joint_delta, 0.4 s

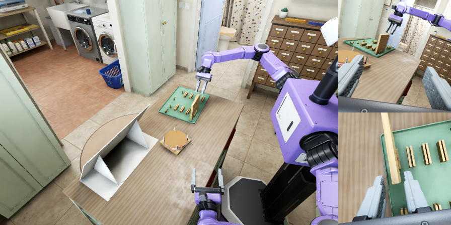R joints 119 69 59 95 102 80 -80, 536 -302 157, 13 48 -87, 96 -27 0, 31. L joints 118 72 29 91 50 -95 90, 467 285 163, 8 -100 6, -99 -7 13, 94. Torso joints 776. Base. Camera 542 710 868, 14 -73 -67, -98 -19 -1

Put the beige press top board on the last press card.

R469492494504510453511497 B500500500
